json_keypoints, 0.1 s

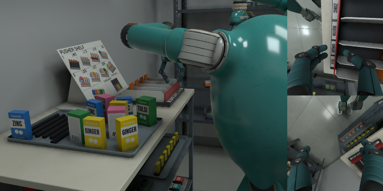R 310 -206 247, 0 -1 -100, 0 100 -1, 126, tips 0 -75 146, 12 74 147, -12 74 147. L 501 10 90, -13 -5 -99, 76 63 -13, 40, tips 0 29 146, 12 -28 147, -12 -27 147. Base. Camera -626 830 400, 83 -48 -27, -51 -86 -4
{"right": {"points": [310.0, -205.5, 366.6, 310.6, -279.2, 247.0, 310.3, -133.1, 246.3], "thumb": [0.0, -74.9, 145.6], "index": [11.5, 73.6, 146.7], "middle": [-11.5, 73.6, 146.7]}, "left": {"points": [517.3, 15.8, 208.6, 523.8, 28.9, 85.8, 478.5, -9.0, 93.9], "thumb": [0.0, 29.4, 145.6], "index": [11.5, -27.6, 146.8], "middle": [-11.5, -27.0, 146.7]}, "base": [0.0, 0.0, 0.000]}

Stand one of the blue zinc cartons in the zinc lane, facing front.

{"right": {"points": [309.9, -205.5, 366.6, 310.6, -279.2, 247.0, 310.3, -133.1, 246.2]}, "left": {"points": [512.5, 24.8, 249.6, 535.5, 48.3, 124.2, 456.3, -7.9, 137.5], "thumb": [0.0, 49.0, 145.6], "index": [11.5, -46.6, 146.4], "middle": [-11.5, -47.2, 146.2]}}
